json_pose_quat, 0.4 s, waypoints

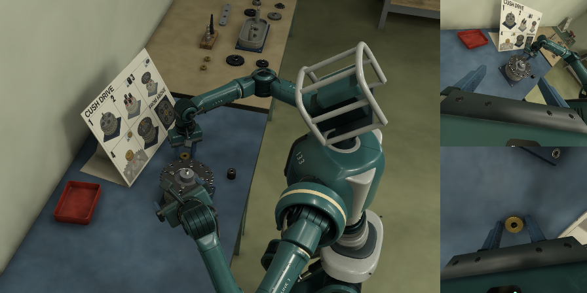R 537 -107 873, 0 0 -100, 73 68 0, 48. L 376 318 1172, 54 -68 -50, -62 -72 30, 110. Base. Camera 4 1147 2168, 23 -70 -67, -94 -35 5
{"right": {"position": [0.537, -0.107, 0.873], "rotation": [0.001, 0.401, 0.916, 0.000], "gripper": 0.048}, "left": {"position": [0.376, 0.318, 1.172], "rotation": [0.294, 0.835, -0.232, 0.404], "gripper": 0.110}, "base": [0.000, 0.000, 0.000]}

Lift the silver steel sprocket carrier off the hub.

{"right": {"position": [0.536, -0.101, 1.002], "rotation": [-0.040, 0.573, 0.813, 0.095]}}
